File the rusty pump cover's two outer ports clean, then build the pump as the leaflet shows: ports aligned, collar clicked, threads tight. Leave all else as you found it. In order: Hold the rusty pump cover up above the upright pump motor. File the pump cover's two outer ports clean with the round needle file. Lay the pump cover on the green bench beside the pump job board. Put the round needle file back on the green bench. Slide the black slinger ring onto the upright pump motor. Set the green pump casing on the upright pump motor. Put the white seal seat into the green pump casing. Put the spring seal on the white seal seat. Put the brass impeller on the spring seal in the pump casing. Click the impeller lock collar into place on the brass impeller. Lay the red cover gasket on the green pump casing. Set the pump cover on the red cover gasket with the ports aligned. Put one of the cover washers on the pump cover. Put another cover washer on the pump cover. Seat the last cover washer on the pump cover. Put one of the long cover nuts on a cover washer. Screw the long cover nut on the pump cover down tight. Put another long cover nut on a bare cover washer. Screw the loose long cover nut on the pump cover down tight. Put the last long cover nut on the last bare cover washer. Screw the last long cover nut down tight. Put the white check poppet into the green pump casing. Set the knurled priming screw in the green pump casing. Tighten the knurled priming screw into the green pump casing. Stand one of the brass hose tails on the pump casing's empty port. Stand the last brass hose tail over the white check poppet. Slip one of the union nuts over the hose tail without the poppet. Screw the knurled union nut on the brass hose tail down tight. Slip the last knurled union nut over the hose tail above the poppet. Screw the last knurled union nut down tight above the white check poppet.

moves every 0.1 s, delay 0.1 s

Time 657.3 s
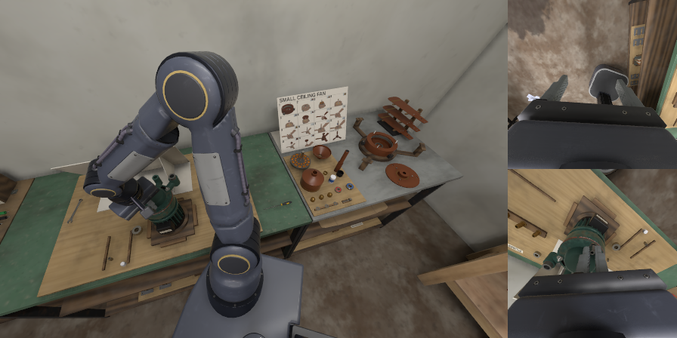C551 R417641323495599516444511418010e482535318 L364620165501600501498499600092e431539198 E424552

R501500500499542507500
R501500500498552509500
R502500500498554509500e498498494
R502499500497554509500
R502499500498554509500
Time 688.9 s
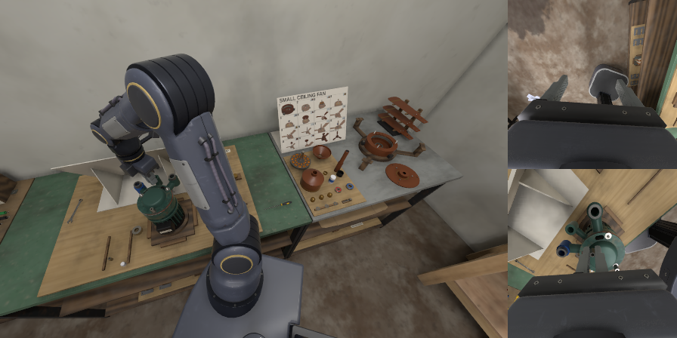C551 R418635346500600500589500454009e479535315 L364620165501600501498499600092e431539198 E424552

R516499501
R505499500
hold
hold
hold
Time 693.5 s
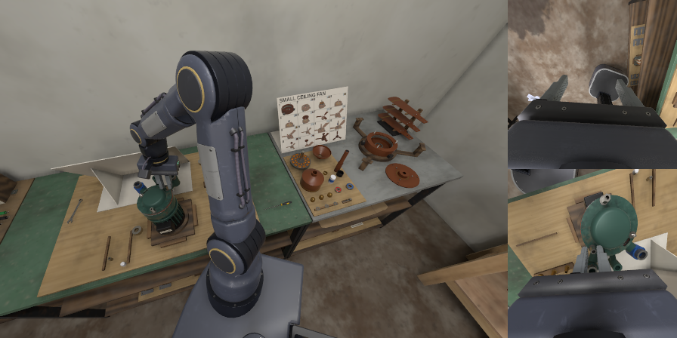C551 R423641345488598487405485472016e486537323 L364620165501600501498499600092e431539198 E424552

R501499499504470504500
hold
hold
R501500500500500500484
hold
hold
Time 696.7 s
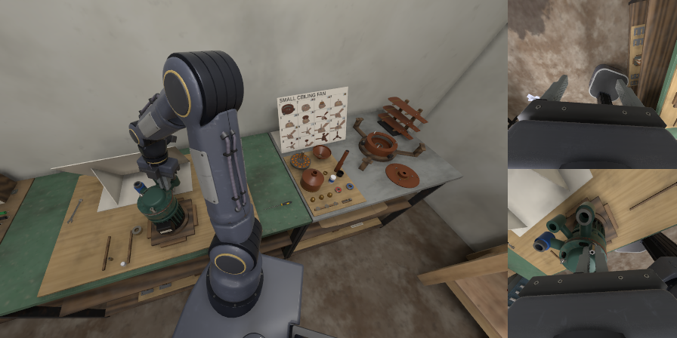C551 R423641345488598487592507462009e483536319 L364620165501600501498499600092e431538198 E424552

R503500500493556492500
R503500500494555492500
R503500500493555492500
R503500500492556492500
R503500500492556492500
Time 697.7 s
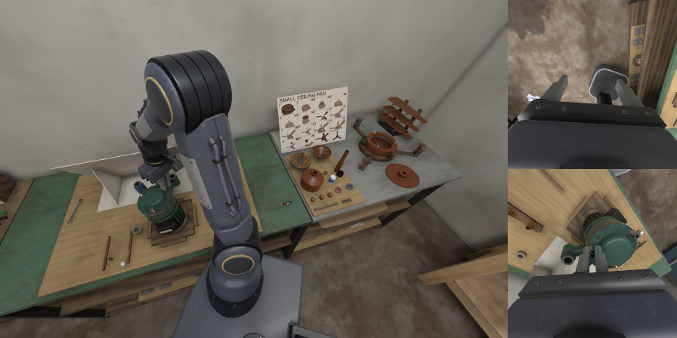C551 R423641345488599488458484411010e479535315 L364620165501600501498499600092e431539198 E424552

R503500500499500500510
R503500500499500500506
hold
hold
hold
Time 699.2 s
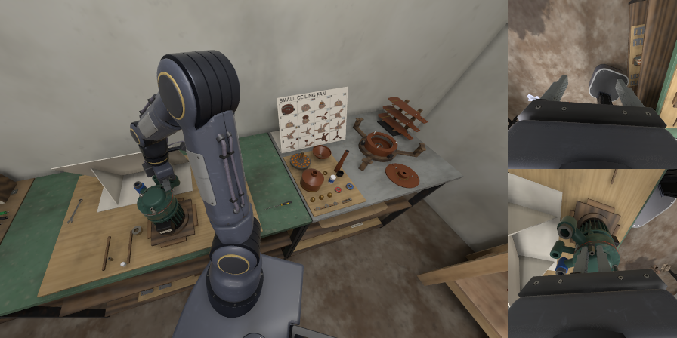C551 R423642345488598488577501436016e482536318 L364620165501600501498499600092e431539198 E424552

R501499500507446507500
R501500499506447506500
R501500499506447506500
R501499499506447507500
R501499500507447507500
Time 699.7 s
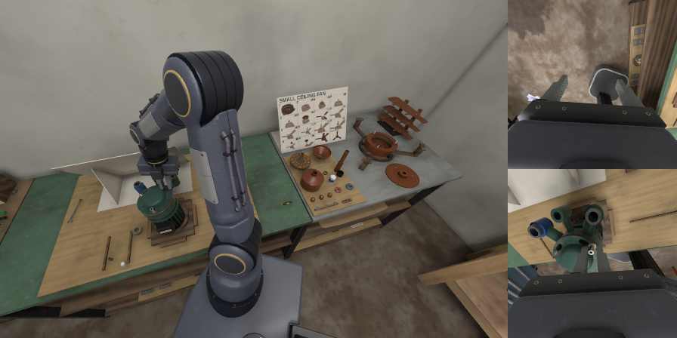C551 R423642345488598487594515530016e484536320 L364620165501600501498499600092e431539198 E424552

R501499500507447507500
R501500499506447507500
R501500499507446507500
R501499500507446507500
R501499500507446507500
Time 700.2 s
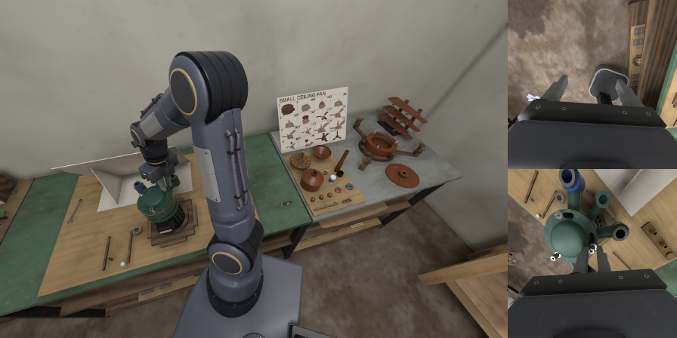C551 R423642345488598488524515596016e485537321 L364620165501600501498499600092e431539198 E424552

R501499500507447507500
R501499499507446506500
R501499500507447506500
R501500500506447507500
R501500499506446507500
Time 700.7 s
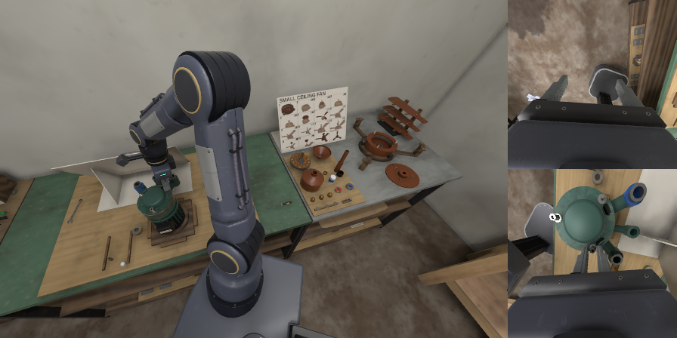C551 R423642345488598487431501572016e486537322 L364620165501600501498499600092e431539198 E424552

R501499499507447507500
R501499499507445507500
R501499500506450507500
R501499499504468504500
hold
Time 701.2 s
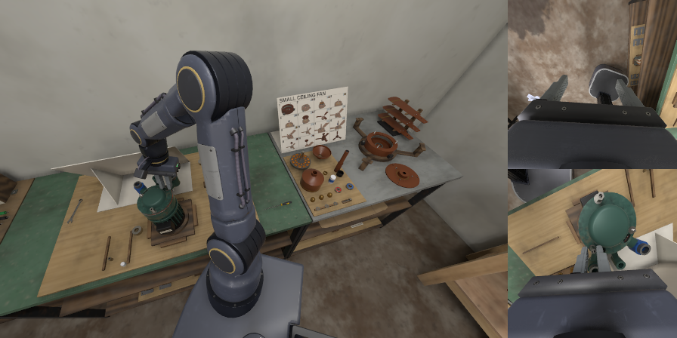C551 R423642345488598487401487495016e486537323 L364620165501600501498499600092e431539198 E424552

R501499499500498500500
R501500500500500500484
hold
hold
hold
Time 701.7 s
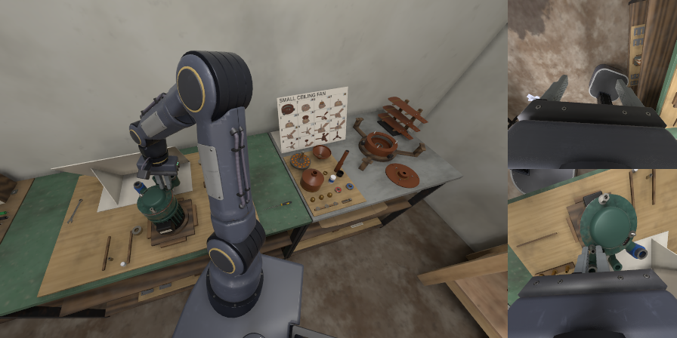C551 R423642345488599488401487493010e486537323 L364620165501600501498499600092e431539198 E424552

R503500499499504500500
R503500499497522497500
R503500499495542494500
R503500499493552493500
R502500499493555493500
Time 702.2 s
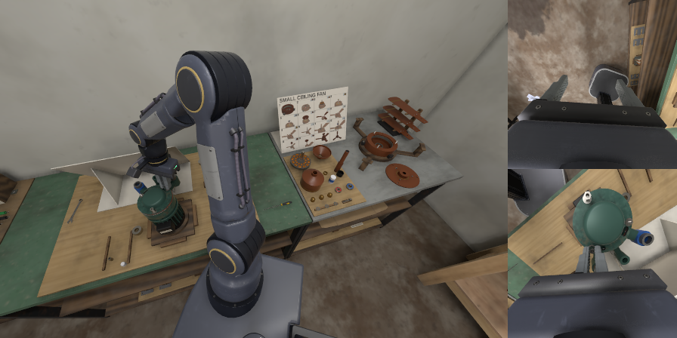C551 R423642345488598488409494542009e486537323 L364620165501600501498499600092e431538198 E424552

R502500499493555493500
R502500499493554493500
R502499500493553493500
R502499500493554492500
R502499500492555492500
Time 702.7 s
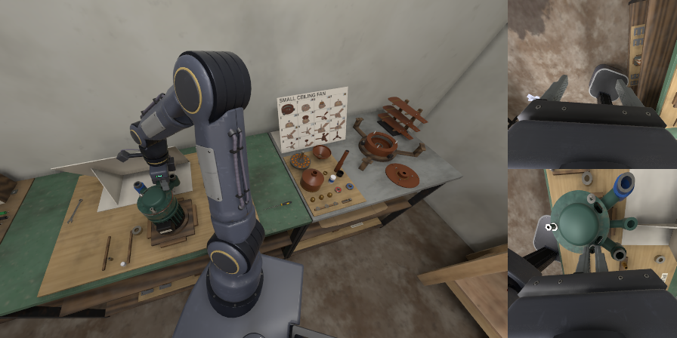C551 R423642345488599488497511599010e486537322 L364620165501600501498499600092e431539198 E424552

R502499500492554493500
R502499500493554493500
R502499500493553493500
R502500501493553493500
R502500501493554493500
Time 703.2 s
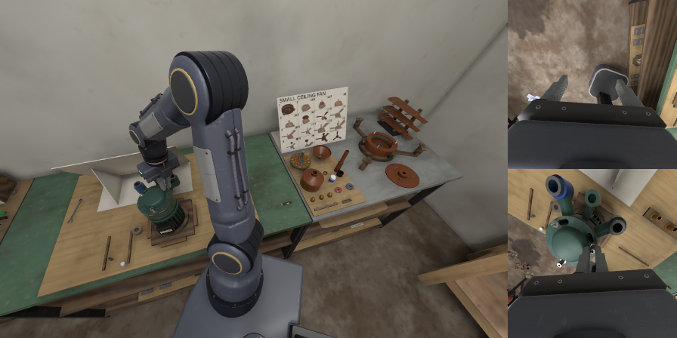C551 R423642345488599488582517555010e484536321 L364620165501600501498499600092e431539199 E424552

R502500501493554493500
R502500501493554494500
R502500501493554493500
R503500501494554493500
R503500501494555493500e495499494
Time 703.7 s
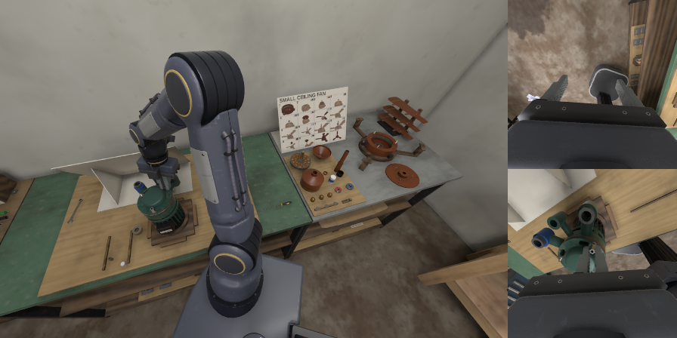C551 R423641344488598487594507468009e483536319 L364620165501600501498499600092e431539198 E424552

R503500501494553493500
R503500501493553493500
R503500501493555492500
R504500501493555492500
R504500501493555492500
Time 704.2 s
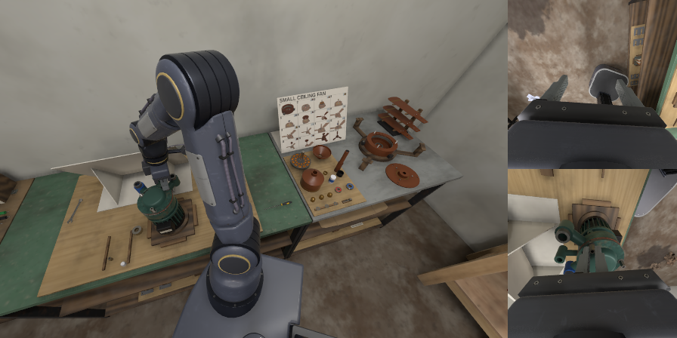C551 R423641345487598488525491404009e482535317 L364620165501600501498499600092e431538198 E424552

R504500500493554492500
R504500500493549493500
R504500500495532495500
R503500500498513497500
hold
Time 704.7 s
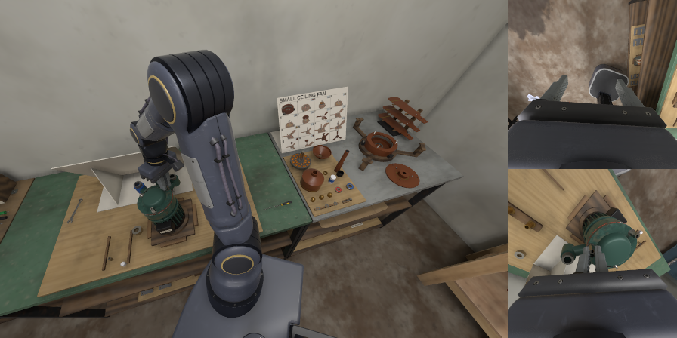C551 R423641345487598488458484411010e480535315 L364620165501600501498499600092e431538198 E424552

hold
R503500500499499500510
R504500500499499500507
hold
hold
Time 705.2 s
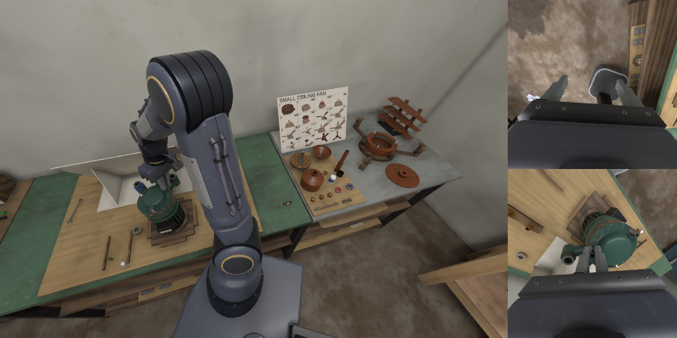C551 R423641345488598488457483411014e480535315 L364620165501600501498499600092e431538198 E424552

hold
hold
R500499499501496500500
R500499499503478503500
R500499500505458505500
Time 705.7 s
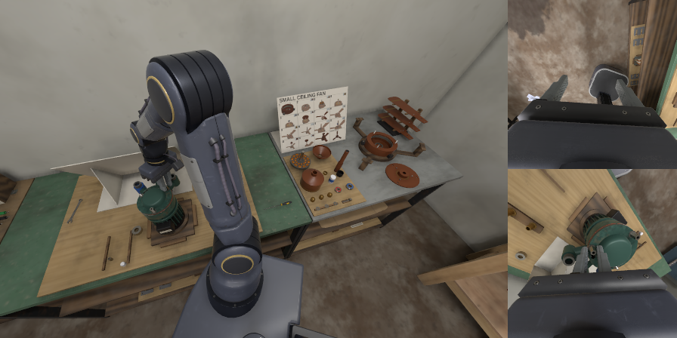C551 R423641345488598487470484406017e480535315 L364620165501600501498499600092e431539198 E424552

R501499500506448507500
R501499499507446507500
R501500499507445507500
R501500500507446507500
R501499500506446507500
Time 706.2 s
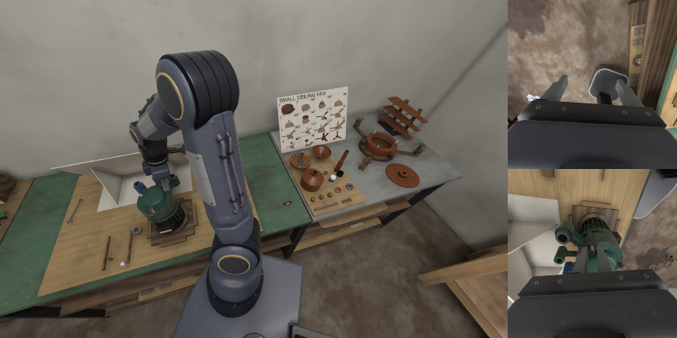C551 R423642345488599488563498422017e482536318 L364620165501600501498499600092e431539198 E424552

R501499499506446507500
R501499500507446507500
R501500500507446507500
R501500500506447507500
R501499499506446507500
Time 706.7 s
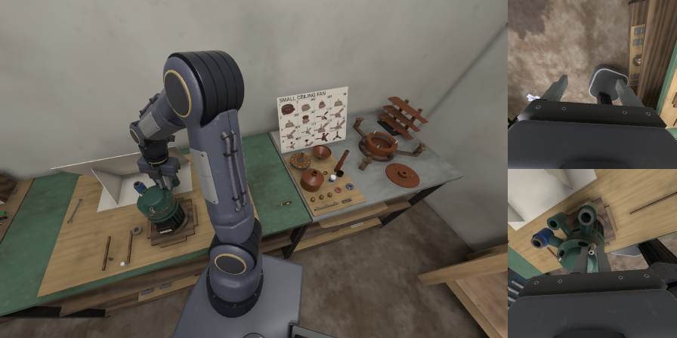C551 R423642345488598487599513511017e483536320 L364620165501600501498499600092e431539198 E424552

R501499499507447507500
R501499499507447507500
R501499500507446507500
R501499500507447507500
R501500500507447506500
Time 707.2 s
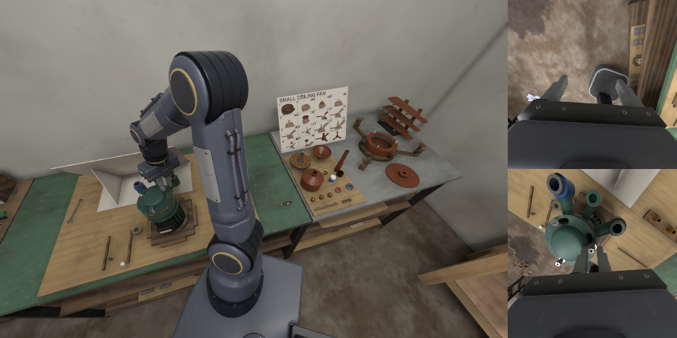C551 R423641345487598488542517589017e485536321 L364620165501600501498499600092e431539198 E424552

R501500500506447506500
R500499499506447507500
R501499499507446507500
R502499500507446507500
R501500500507446507500
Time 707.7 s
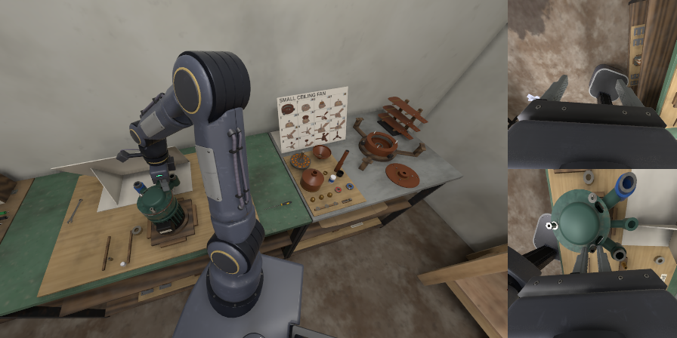C551 R423641345488598487448504585017e486537322 L364620165501600501498499600092e431539198 E424552

R500500500507446507500
R501499499506447507500
R501499499506447507500
R501499500506450506500
R501499500504468504500
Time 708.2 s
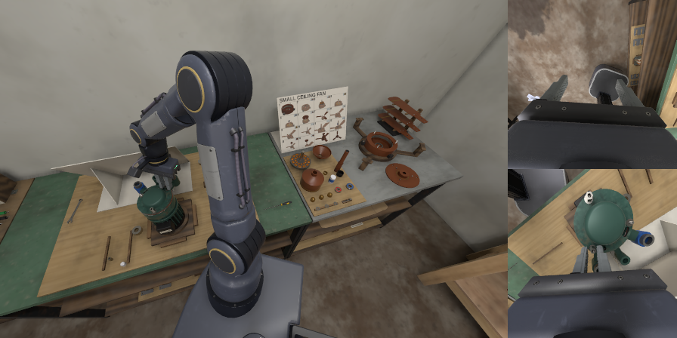C551 R423641345488598487401489503017e486537323 L364620165501600501498499600092e431539198 E424552

R501499499502489502500
hold
R501500499500500500484
hold
hold
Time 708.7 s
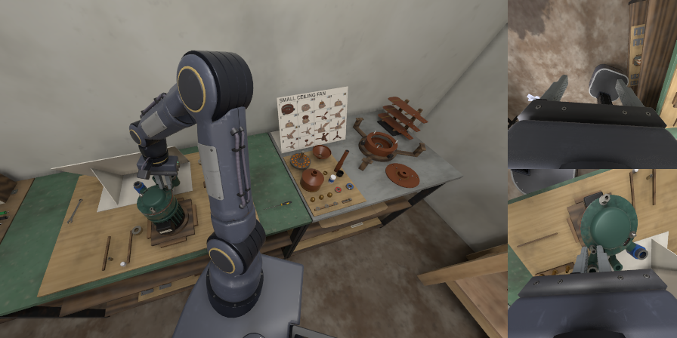C551 R423641345488598487401487493011e486537323 L364620165501600501498499600092e431539198 E424552

hold
R503499500500504500500
R503499500497522497500
R503499500495542495500
R503499500494552493500
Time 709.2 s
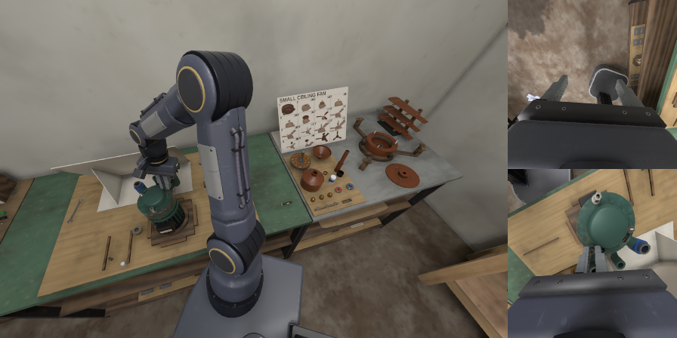C551 R423641345487598488406492533009e487537323 L364620165501600501498499600092e431538198 E424552

R503499500493555493500
R503499500493555493500
R503500500493555493500
R503500500493554492500
R503500500492554492500
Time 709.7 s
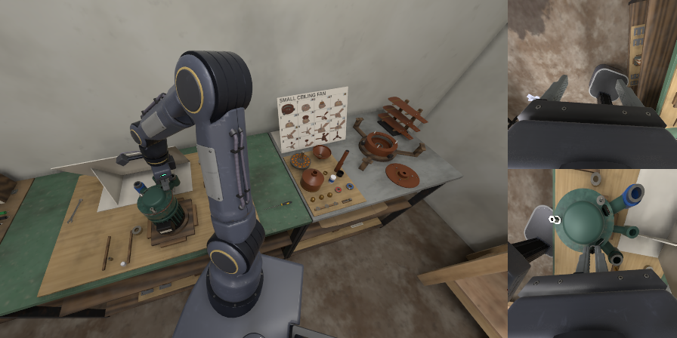C551 R423641345487598488466507594009e486537322 L364620165501600501498499600092e431538198 E424552

R503500500492555492500
R503499500492554492500
R503500500493554492500
R503500500493555493500
R503500500493554493500
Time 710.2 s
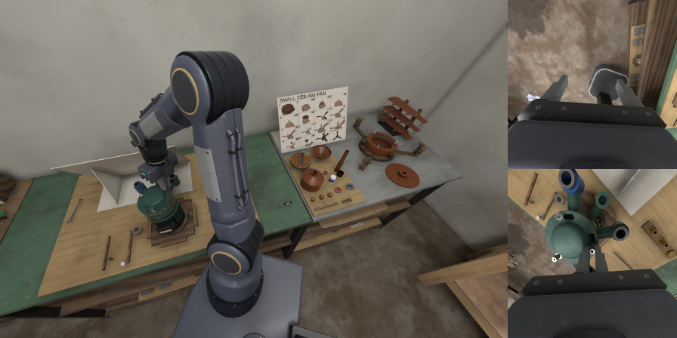C551 R423641345487599488561517577010e485536321 L364620165501600501498499600092e431538198 E424552

R503500500492555493500
R503500500492555493500
R503500500493554493500e493499495
R503500500493555492500
R503500500493555492500
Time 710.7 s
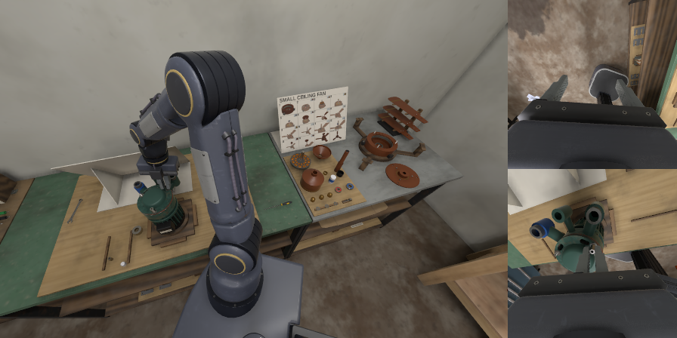C551 R423641345488598488599511488009e483536319 L364620165501600501498499600092e431538198 E424552

R503500500493555493500
R503500500493555493500
R503500500493554493500
R503500500493554492500
R503500500493555492500
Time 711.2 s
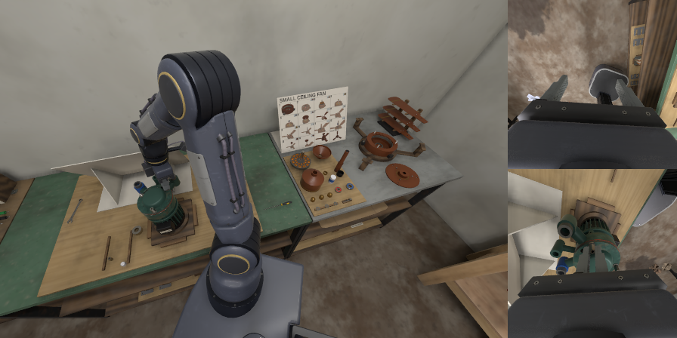C551 R423641345487598488535493407009e482535317 L364620165501600501498499600092e431538198 E424552

R503500500493555492500
R503500500493555492500
R503500500493552492500
R503500500495533495500
R503500500498513498500
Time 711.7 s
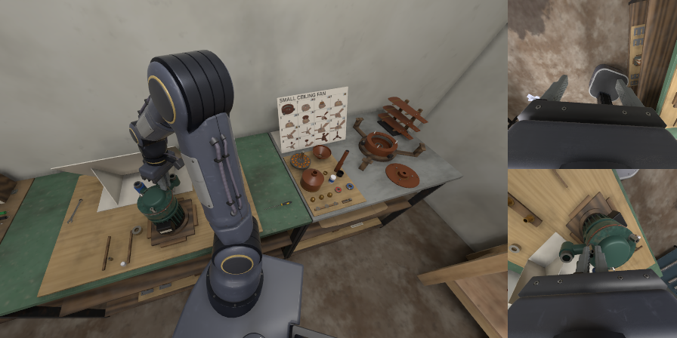C551 R423641345488598488460484410010e480535315 L364620165501600501498499600092e431538198 E424552

hold
hold
R503500500500501499510
R503500500500501499507
hold
hold
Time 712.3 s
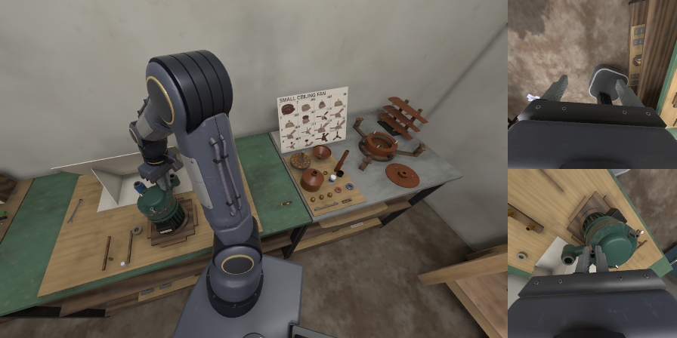C551 R423641345488599488458484411020e479535315 L364620165501600501498499600092e431538198 E424552

R501499500500496501500
R500499500502478503500
R501499500505458505500
R501500499506449507500
R501500499506447507500
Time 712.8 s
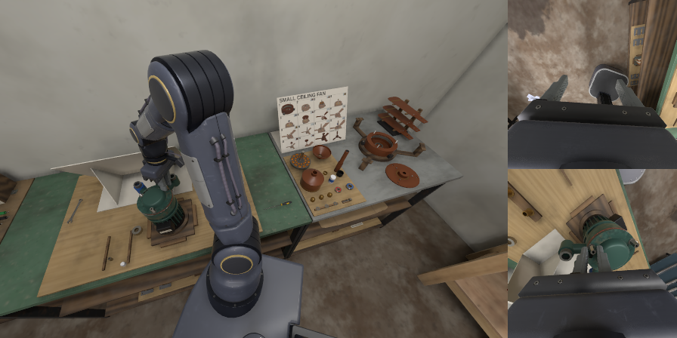C551 R423641345488599487498487401016e481535316 L364620165501600501498499600092e431539198 E424552

R501499499507447507500
R500499499507446507500
R501499500507445507500
R501499500507446507500
R501499500506446507500
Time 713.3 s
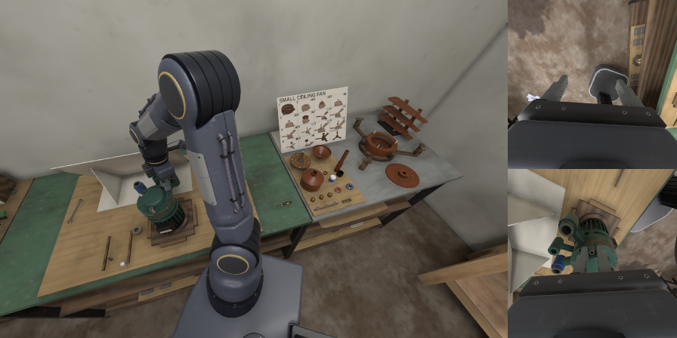C551 R423641345488599488583503444016e483536318 L364620165501600501498499600092e431539198 E424552

R501500499506446507500
R501500500507447507500
R501499499507447507500
R501499499507446507500
R501499500507446506500
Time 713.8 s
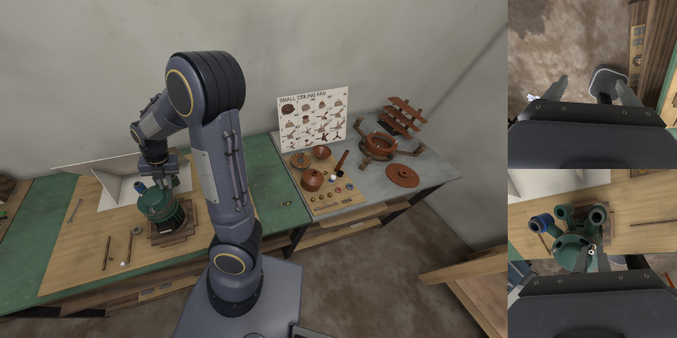C551 R423641345488598488591516539016e484536320 L364620165501600501498499600092e431539198 E424552

R501500500507446506500
R501500500506446507500
R501500499506446507500
R501499499507447507500
R501499499507445507500
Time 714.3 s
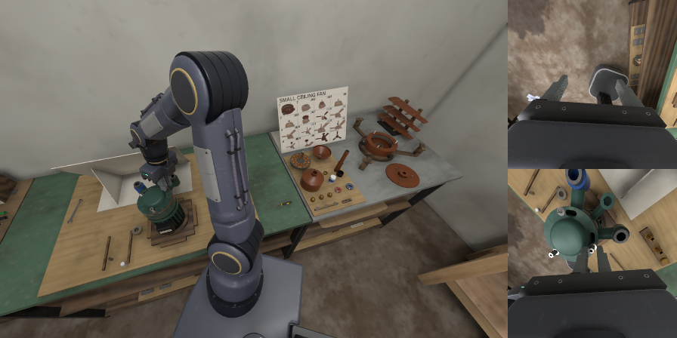C551 R423642345488598487514514598016e485537321 L364620165501600501498499600092e431539198 E424552

R501499500507446507500
R500499500506447507500
R501499500507446507500
R501499500507446507500
R501499499507447507500
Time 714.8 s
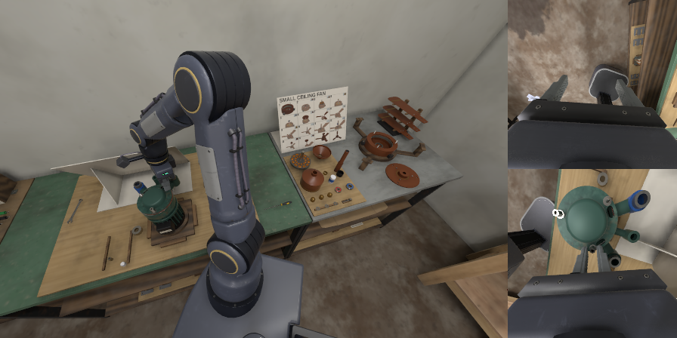C551 R423641345488598488424499565016e486537322 L364620165501600501498499600092e431539198 E424552

R501500499507447507500
R501500500506451506500
R501499500504469504500
R501499499501489501500
R501499499500498500500
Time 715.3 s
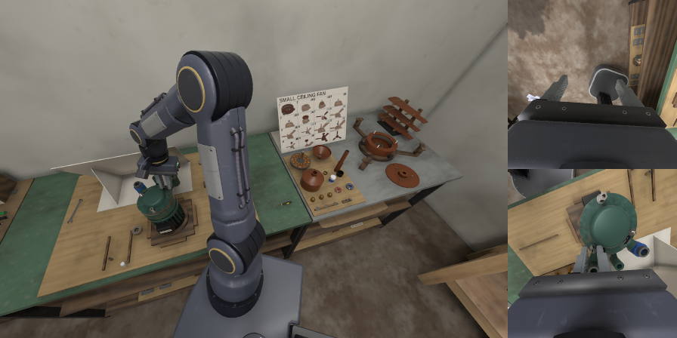C551 R423641345488598488401487494016e487537323 L364620165501600501498499600092e431539198 E424552

R501499500500500500484
hold
hold
R501500499
hold
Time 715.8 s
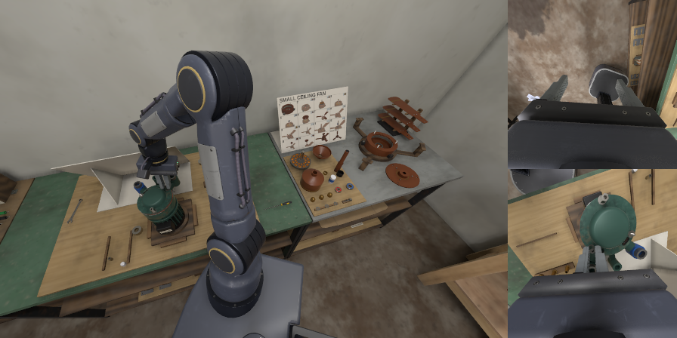C551 R423641345488598487401487493010e487537323 L364620165501600501498499600092e431539198 E424552

hold
R503500499499504499500
R503500499497522497500
R503500499495542495500
R502500499494552493500
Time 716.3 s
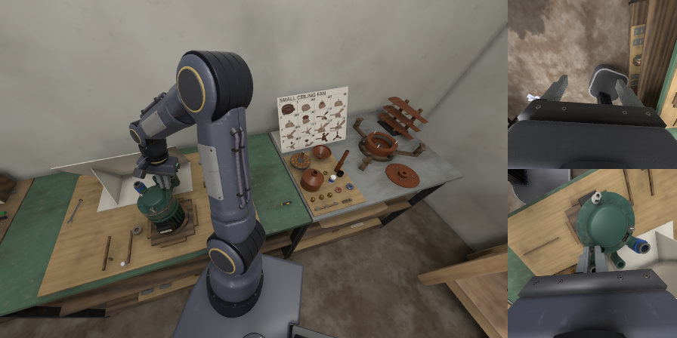C551 R423641345487598488403490524009e487537323 L364620165501600501498499600092e431538198 E424552

R502500499493554492500
R502500499493554493500
R502500499493555493500
R502500500493553493500
R502500500492553493500
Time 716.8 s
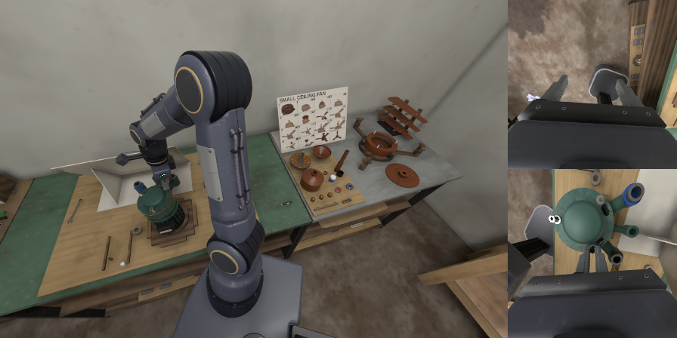C551 R423641345487598488467507594009e486537322 L364620165501600501498499600092e431539198 E424552

R502500500492555493500
R502500500493554493500
R502500500493553492500
R502500500493554493500
R502500500493554493500
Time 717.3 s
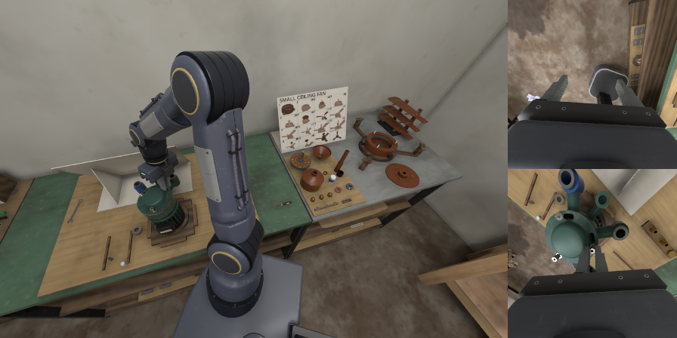C551 R423641345488599488562517577009e485536321 L364620165501600501498499600092e431539198 E424552

R502500500493554493500
R502500501493553493500
R502500501493553493500
R502500501493553493500
R502500501494553493500e494498495
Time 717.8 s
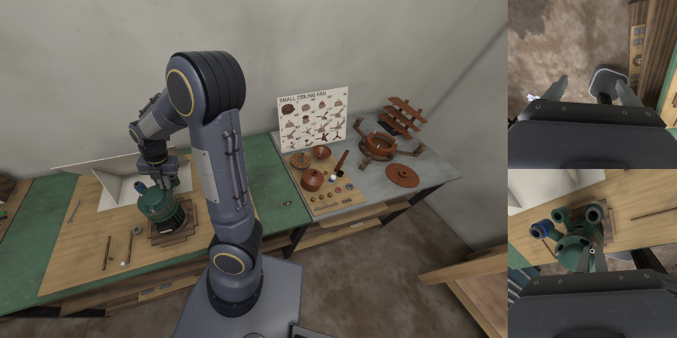C551 R423641345488598487599510488009e484536320 L364620165501600501498499600092e431539198 E424552

R503501501494555493500
R503501501494553493500
R503501501493554493500
R503500500493554492500
R503500500493554492500
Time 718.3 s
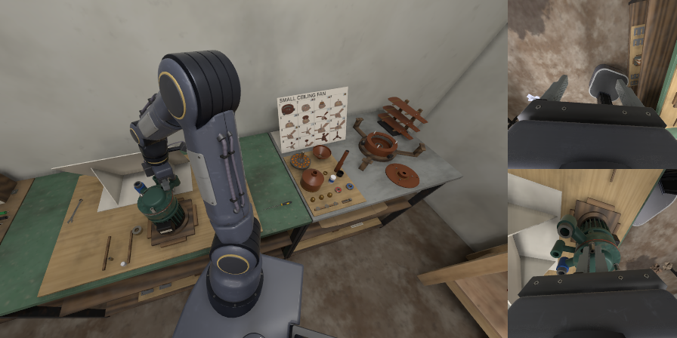C551 R423641345487598488535493407009e482535318 L364620165501600501498499600092e431539198 E424552

R503500500493555492500
R503500500493554492500
R503500500493550493500
R503500500496531495500
R503500500498513498500
